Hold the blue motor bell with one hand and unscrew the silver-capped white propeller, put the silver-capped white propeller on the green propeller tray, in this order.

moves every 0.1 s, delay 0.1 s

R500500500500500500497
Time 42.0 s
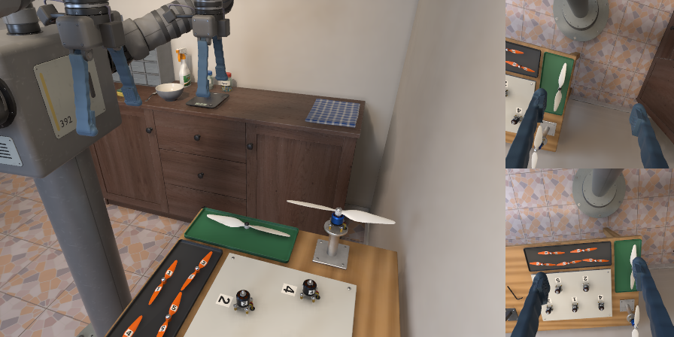C532 R439560390500600500525500597124e416518314 L478568458500600500525500597124e477523539

R503501501500502500500 L501501500497500500500
R506502501500505499490 L501502499492499501496
R512504503500510499500 L502505499485498503500
R518505504500515499481 L503507498478498505492
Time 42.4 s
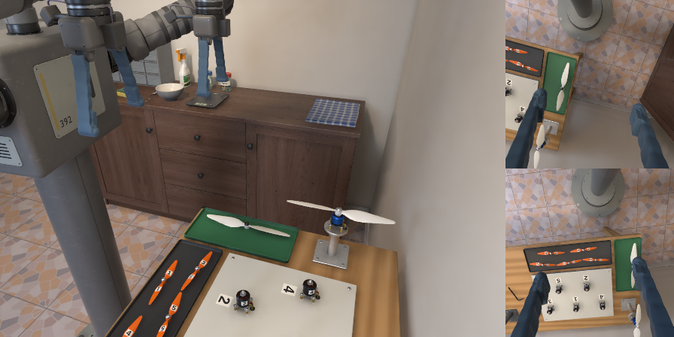C532 R441561391500600500530500595114e417519314 L478568458499600492524508597120e476526543

R525508506500521498500 L505510497472498508500
R531510507500525497490 L506511496467498512496
R534511508500529497500 L507513495465497516500
R537512508500531497489 L507513494465497519496
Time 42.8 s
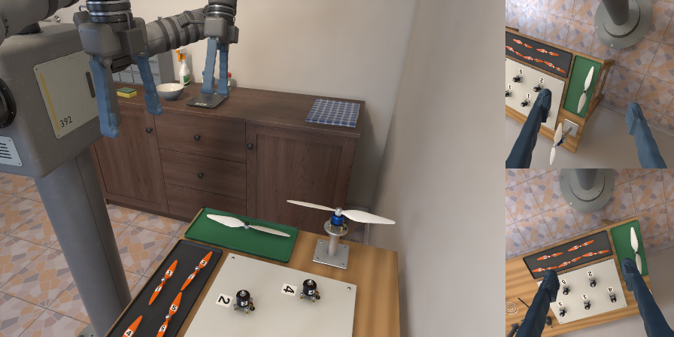C532 R451564393503600500555499583095e422520317 L479572456487590458518544588112e470545559

R538513509500533496500 L508514493468495521500
R539513508501533496489 L509514492471494523495
R539513509501533496500 L510515492476491525500
R539514508502533496489 L511516491480489527496
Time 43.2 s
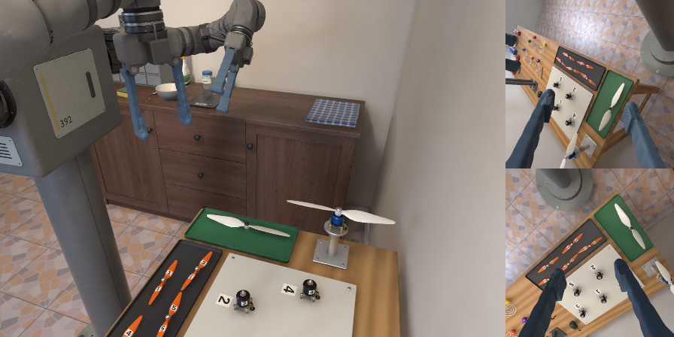C532 R462568395505600499580497560074e427522321 L482576454471567432501571570103e463557567

R539514509502533495500 L511517490484486529500
R538515509502532495489 L512517489487484531496
R538515508502532495500e519515515 L513518488489481532500
R538515508503532496490e519517515 L513518487491479534495
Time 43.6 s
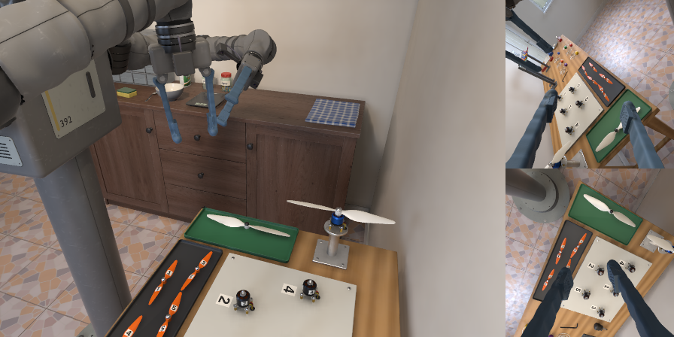C532 R476573398509600498597492525052e433525326 L485582450464542417464576554095e459567570

R538515508503533495500e519517516 L514519486492476535500
R538515509503533495489 L515519485493475536496
R538516509503533495500 L516520484494473537500e485512508
R538516509504532495489 L517521483494473537496e487511506
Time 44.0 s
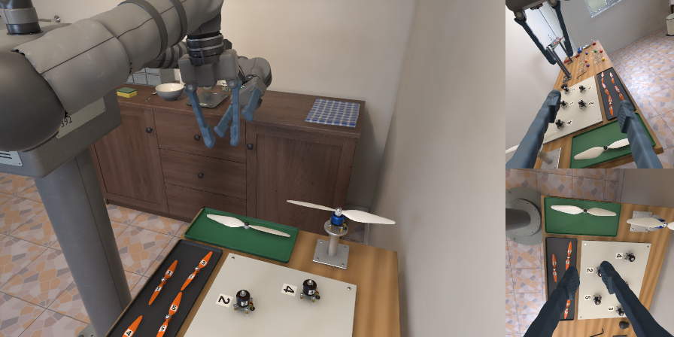C532 R491578401513599496597487481032e442532333 L491589445478519404419551529086e454575573

R538517508504532495500 L517522482494472536500
R537517508505532494478 L517523481493472534495
R537518508505532494500 L517523480493472531500
R537518508505532494500 L517523479494472528496
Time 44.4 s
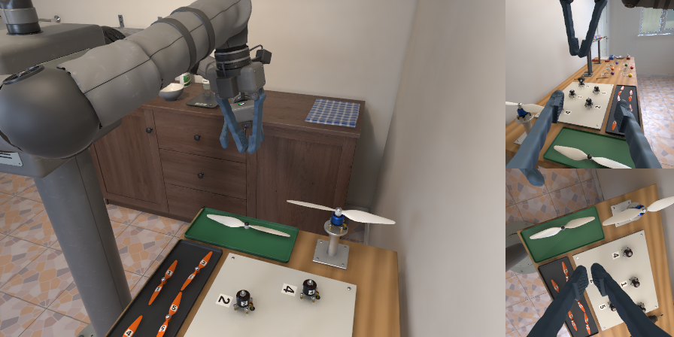C532 R502584403516599496584484449000e446536337 L496596439501509400402518501077e451578573

R537518508505532495500 L518524477495472524500
R537519509506532495500 L519524477496472520496
R537519508506532494500e513524522 L519525475497471516500
R536520508506532494500e512522522 L519525474499471511495
